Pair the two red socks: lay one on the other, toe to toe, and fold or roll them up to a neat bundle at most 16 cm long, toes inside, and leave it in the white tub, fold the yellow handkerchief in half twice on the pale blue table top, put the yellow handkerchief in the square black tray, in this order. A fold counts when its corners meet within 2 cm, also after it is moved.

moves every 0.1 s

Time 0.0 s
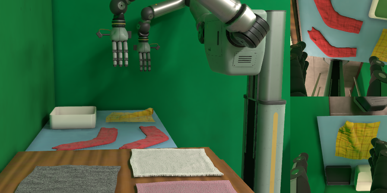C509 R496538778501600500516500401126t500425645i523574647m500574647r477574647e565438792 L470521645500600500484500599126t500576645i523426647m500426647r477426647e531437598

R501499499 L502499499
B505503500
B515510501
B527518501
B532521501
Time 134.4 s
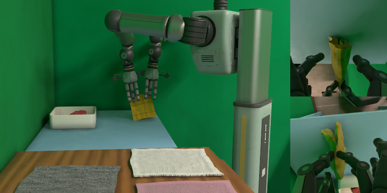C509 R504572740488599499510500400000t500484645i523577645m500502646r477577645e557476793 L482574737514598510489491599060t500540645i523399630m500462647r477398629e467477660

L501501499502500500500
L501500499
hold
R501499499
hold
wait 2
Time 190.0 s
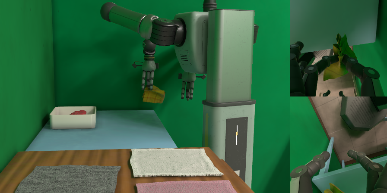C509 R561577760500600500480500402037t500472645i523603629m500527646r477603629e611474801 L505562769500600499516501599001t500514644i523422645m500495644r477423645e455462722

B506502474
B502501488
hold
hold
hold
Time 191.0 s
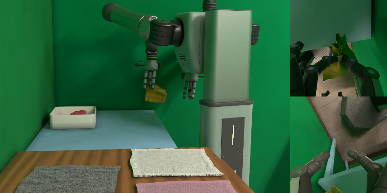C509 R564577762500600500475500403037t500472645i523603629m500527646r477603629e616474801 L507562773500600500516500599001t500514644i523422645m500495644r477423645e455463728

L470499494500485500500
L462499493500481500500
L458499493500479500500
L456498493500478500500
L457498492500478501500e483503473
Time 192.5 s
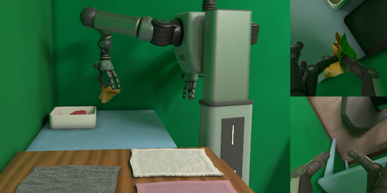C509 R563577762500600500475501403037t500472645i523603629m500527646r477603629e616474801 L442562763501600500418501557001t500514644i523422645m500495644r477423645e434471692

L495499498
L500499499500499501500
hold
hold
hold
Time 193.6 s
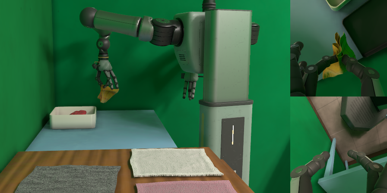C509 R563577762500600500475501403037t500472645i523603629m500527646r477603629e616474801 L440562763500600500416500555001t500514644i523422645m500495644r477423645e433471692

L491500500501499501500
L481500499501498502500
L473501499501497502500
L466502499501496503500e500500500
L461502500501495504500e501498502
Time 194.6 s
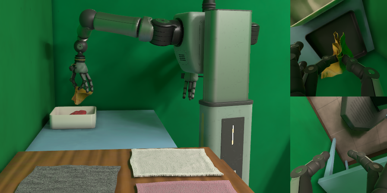C509 R563577762500600500475501403037t500472645i523603629m500527646r477603629e616474801 L402564763491599504410490542001t500514644i523422645m500495644r477423645e433474692

L470501499502496503500
L479500499501497503500
L488499499
L496498500
L500498499501500501500
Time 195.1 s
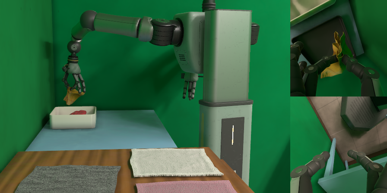C509 R563577762500600500475501403037t500472645i523603629m500527646r477603629e616474801 L393565763487599505409486539001t500514644i523422645m500495644r477423645e434475695

L502499499
hold
hold
hold
hold
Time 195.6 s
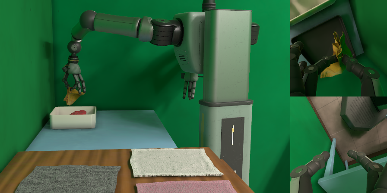C509 R563577762501600500475501403037t500472645i523603629m500527646r477603629e616474801 L393565763487599506409486539001t500514644i523422645m500495644r477423645e433475694

hold
hold
hold
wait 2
L501501499
L501505499
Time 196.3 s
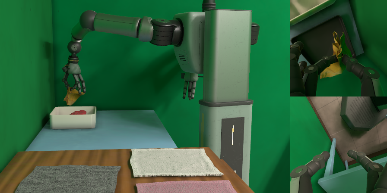C509 R563577762500600500475501403037t500472645i523603629m500527646r477603629e616474801 L393565763487599506409486539001t500514644i523422645m500495644r477423645e433475694

L501511499
L501516500
L501519500500500500500
L502520499
L503519499500498500500
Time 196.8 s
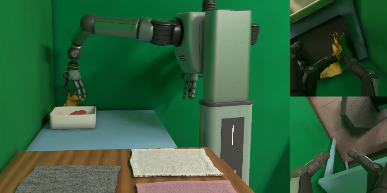C509 R563577762500600500475501403037t500472645i523603629m500527646r477603629e616474801 L393575763487599505409486539001t500514644i523422645m500495644r477423645e433479695

L504517499500496499500
L507515499500494498500
L509512499499492497500
L511509499499491496500
L511508499499491496500
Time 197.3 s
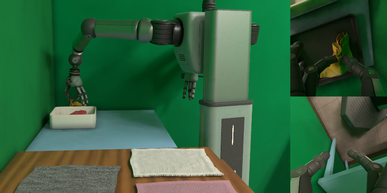C509 R563577762500600500475501403037t500472645i523603629m500527646r477603629e616474801 L397584763491600503404491527001t500514644i523422645m500495644r477423645e434484699

L509505499499493497500
L506502499499495498500
hold
L502499499
hold
hold
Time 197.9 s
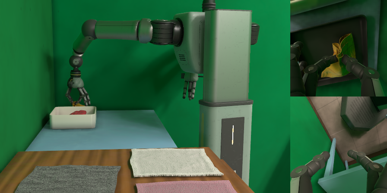C509 R563577762500600500475501403037t500472645i523603629m500527646r477603629e616474801 L399586763495600501402495520001t500514644i523422645m500495644r477423645e434485700

L503500499500498498500
L506502499500496496500
L509505499500493494500
L512507499499491491500
L512509499499490489500
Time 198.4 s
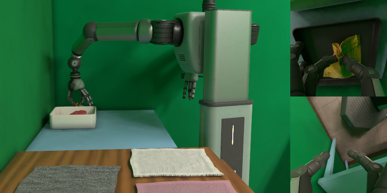C509 R563577762500600500475501403037t500472645i523603629m500527646r477603629e616474801 L403589763507600500401507508001t500514644i523422645m500495644r477423645e435487703

L512510499499490489500
L512510498500490489500
L511509498500491490500
L510509498500493491500
L509508499501494492500
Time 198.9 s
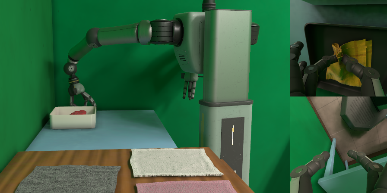C509 R563577762500600500475501403037t500472645i523603629m500527646r477603629e616474801 L409595762526597502404526492001t500514644i523422645m500495644r477423645e438494709

L508508499501495493500
L506507498500496495500
L505505498500498497500
hold
L502500498
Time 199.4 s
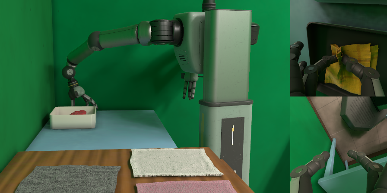C509 R563577762500600500475501403037t500472645i523603629m500527646r477603629e616474801 L411598762532595504406532487001t500514644i523422645m500495644r477423645e439499712

hold
L502499499
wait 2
Lt500493497i500494497m500508496r500493497
L502498499t500505500i500483491m500491501r500483491
Lt500514501i500482489m500480503r500481489
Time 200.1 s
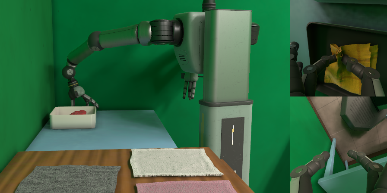C509 R563577762501600500475501403037t500472645i523603629m500527646r477603629e616474801 L411598763532595504406532488007t500515644i523411639m500491644r477411640e439499712

Lt500516501i500485490m500479502r500485490
Lt500513501i500494495m500485502r500490492
L502499498t500512501i500495496r500494494
L502499498t500510501i500495496m500498500
Lt500509501i500496496
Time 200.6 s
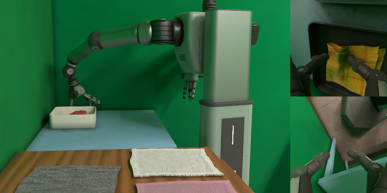C509 R563577762500600500475501403037t500472645i523603629m500527646r477603629e616474801 L411597763532595504406532488037t500528644i523399631m500473647r477399630e439498711

Lt500508501
L502499498i500497497r500499500
L501497498r500500501
L501494498i500496496r500500501
L501488498t500503501i500496496
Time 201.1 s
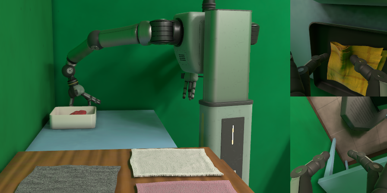C509 R563577762501600500475500403037t500472645i523603629m500527646r477603629e616474801 L410595762532595504406532487043t500534645i523400632m500473646r477398629e439497711

L501482498500501501500t500498500
L500478497500502505500t500495500r500499499
L499478494500504508500
L499482494501504507500t500496500
L500488496500503505500
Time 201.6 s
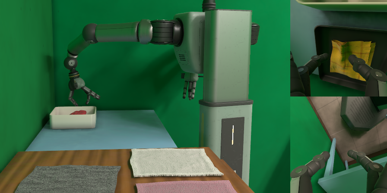C509 R563577762500600500475501403037t500472645i523603629m500527646r477603629e616474801 L409586760523597503403523493039t500530645i523400632m500473646r477399631e435490702

L501494499500502503500
hold
hold
hold
hold
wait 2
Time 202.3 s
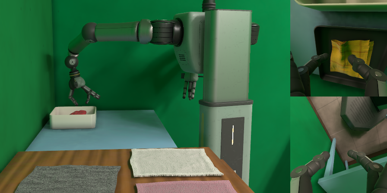C509 R563577762500600500475501403037t500472645i523603629m500527646r477603629e616474801 L409585761521598503402521494038t500529645i523400632m500473646r477399631e434489700

L502498498
hold
hold
L501499499
hold
L502497499t500503500m500497500
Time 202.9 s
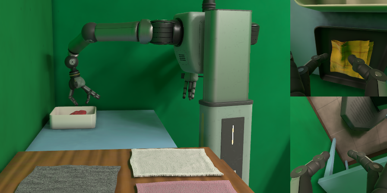C509 R563577762501600500475501403037t500472645i523603629m500527646r477603629e616474801 L409585760521598503402521494039t500529645i523400632m500473646r477399631e434489700

L503493499t500507500m500493500
L506488499t500510500m500490500
L510483499500500501500t500512500m500489500e500489495
L515480500500501502500t500512500m500488500e498485492
L519480500500502503500t500512500m500488500
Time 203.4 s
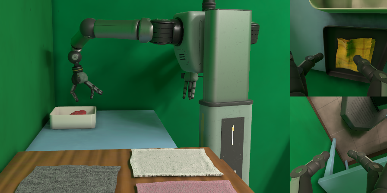C509 R563577762500600500475501403037t500472645i523603629m500527646r477603629e616474801 L413577760519598503402519495066t500542645i523400632m500458647r477399631e433484696

L523483499499502504500
L525486499499503505500
L526488500499503506500e500489495
L525489500499503505500e501487498
L522490500499503504500
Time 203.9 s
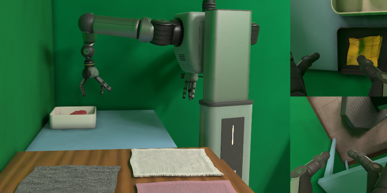C509 R563577762501600500475500403037t500472645i523603629m500527646r477603629e616474801 L426571761509600500400509500079t500549645i523400632m500452647r477399631e432478690

L515493499499502503500
L508495499
hold
hold
hold
L502499500
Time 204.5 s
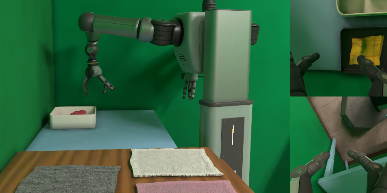C509 R563577762501600500475501403037t500472645i523603629m500527646r477603629e616474801 L428569760507600500400507501079t500549645i523400632m500452647r477399631e432477690

hold
hold
L501499500
hold
hold
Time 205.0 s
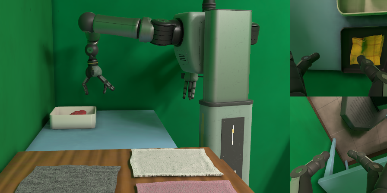C509 R563577762500600500475501403037t500472645i523603629m500527646r477603629e616474801 L428569761507600500400507501079t500549645i523400632m500452647r477399631e432477690

hold
hold
hold
hold
hold
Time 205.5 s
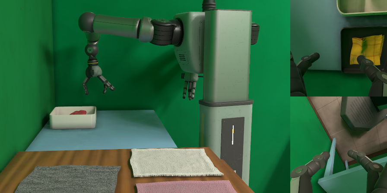C509 R563577762500600500475501403037t500472645i523603629m500527646r477603629e616474801 L429569761507600500400507501079t500549645i523400632m500452647r477399631e432477690

done
